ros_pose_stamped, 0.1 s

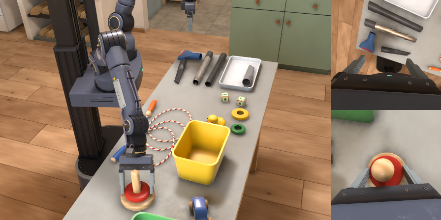R 283 -795 797, 2 -53 -85, -100 -4 0, 88. L 433 107 1009, 0 0 -100, 0 -100 0, 110. Base. Camera 509 -1664 1778, -10 80 -59, 99 9 -5
right_pose: {position: {x: 0.2831, y: -0.7949, z: 0.7974}, orientation: {x: 0.693, y: -0.666, z: 0.199, w: 0.190}}
right_gripper: {position: 0.0881}
left_pose: {position: {x: 0.4326, y: 0.1069, z: 1.0087}, orientation: {x: -1.000, y: 0.000, z: 0.001, w: 0.001}}
left_gripper: {position: 0.1100}
base: {forward: 0.0000, left: 0.0000, turn_left: 0.000}

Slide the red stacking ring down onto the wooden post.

right_pose: {position: {x: 0.2831, y: -0.7953, z: 0.7964}, orientation: {x: 0.693, y: -0.666, z: 0.199, w: 0.190}}
right_gripper: {position: 0.1031}
left_pose: {position: {x: 0.4326, y: 0.1069, z: 1.0087}, orientation: {x: -1.000, y: 0.000, z: 0.000, w: 0.000}}
